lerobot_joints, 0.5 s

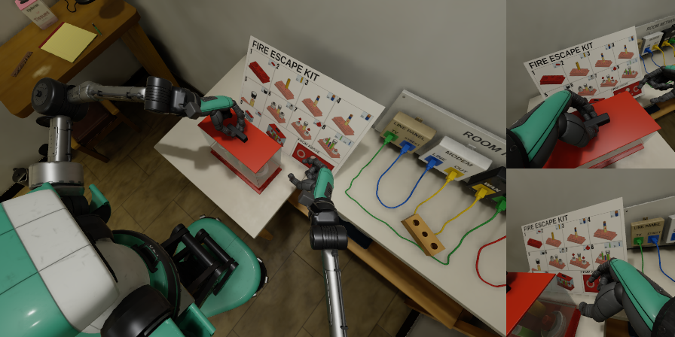R joints 103 73 -95 115 92 -26 62, 558 -142 137, 6 79 -61, 100 -7 1, 27, tips 15 18 124, 15 76 126, 6 44 74, -10 40 66, -21 39 59. L joints 117 50 -87 113 84 -66 75, 518 54 201, -7 -41 -91, -100 2 7, 11, tips 15 -35 123, 23 -60 125, 6 -61 124, -10 -43 56, -22 -42 51. Torso joints 194. Base. Camera 369 -243 754, 16 31 -94, 66 -74 -13
{"right_j1.pos": 102.8, "right_j2.pos": 73.2, "right_j3.pos": -94.6, "right_j4.pos": 114.5, "right_j5.pos": 91.6, "right_j6.pos": -26.2, "right_j7.pos": 62.2, "right_grip.pos": 28, "right_thumb_x.pos": 14.7, "right_thumb_y.pos": 17.6, "right_thumb_z.pos": 124.3, "right_index_x.pos": 15.4, "right_index_y.pos": 76.0, "right_index_z.pos": 125.8, "right_middle_x.pos": 6.3, "right_middle_y.pos": 43.7, "right_middle_z.pos": 74.4, "right_ring_x.pos": -10.0, "right_ring_y.pos": 40.4, "right_ring_z.pos": 66.1, "right_little_x.pos": -21.3, "right_little_y.pos": 38.9, "right_little_z.pos": 59.3, "left_j1.pos": 117.2, "left_j2.pos": 50.4, "left_j3.pos": -87.5, "left_j4.pos": 113.4, "left_j5.pos": 83.6, "left_j6.pos": -66.4, "left_j7.pos": 75.1, "left_grip.pos": 11, "left_thumb_x.pos": 15.2, "left_thumb_y.pos": -34.9, "left_thumb_z.pos": 123.0, "left_index_x.pos": 23.1, "left_index_y.pos": -60.4, "left_index_z.pos": 124.7, "left_middle_x.pos": 5.9, "left_middle_y.pos": -60.5, "left_middle_z.pos": 124.4, "left_ring_x.pos": -9.8, "left_ring_y.pos": -43.1, "left_ring_z.pos": 55.9, "left_little_x.pos": -22.0, "left_little_y.pos": -41.9, "left_little_z.pos": 50.7, "t1.pos": 194.2, "forward.pos": 0.0, "left.pos": 0.0, "turn_left.pos": 0.0}

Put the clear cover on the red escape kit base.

{"right_j1.pos": 102.7, "right_j2.pos": 73.2, "right_j3.pos": -94.6, "right_j4.pos": 114.6, "right_j5.pos": 91.6, "right_j6.pos": -26.2, "right_j7.pos": 62.2, "right_grip.pos": 29, "right_thumb_x.pos": 14.9, "right_thumb_y.pos": 18.0, "right_thumb_z.pos": 124.2, "right_index_x.pos": 15.3, "right_index_y.pos": 75.7, "right_index_z.pos": 125.8, "right_middle_x.pos": 6.2, "right_middle_y.pos": 43.7, "right_middle_z.pos": 74.5, "right_ring_x.pos": -10.0, "right_ring_y.pos": 40.5, "right_ring_z.pos": 65.6, "right_little_x.pos": -21.1, "right_little_y.pos": 39.6, "right_little_z.pos": 58.5, "left_j1.pos": 116.7, "left_j2.pos": 53.5, "left_j3.pos": -87.6, "left_j4.pos": 119.5, "left_j5.pos": 79.1, "left_j6.pos": -64.7, "left_j7.pos": 78.8, "left_grip.pos": 0, "left_thumb_x.pos": 18.1, "left_thumb_y.pos": -56.6, "left_thumb_z.pos": 114.2, "left_index_x.pos": 21.4, "left_index_y.pos": -48.7, "left_index_z.pos": 120.5, "left_middle_x.pos": 5.1, "left_middle_y.pos": -49.8, "left_middle_z.pos": 119.6, "left_ring_x.pos": -10.0, "left_ring_y.pos": -42.5, "left_ring_z.pos": 55.7, "left_little_x.pos": -21.4, "left_little_y.pos": -41.1, "left_little_z.pos": 51.5, "t1.pos": 194.3, "forward.pos": 0.1, "left.pos": 0.1, "turn_left.pos": 0.0}
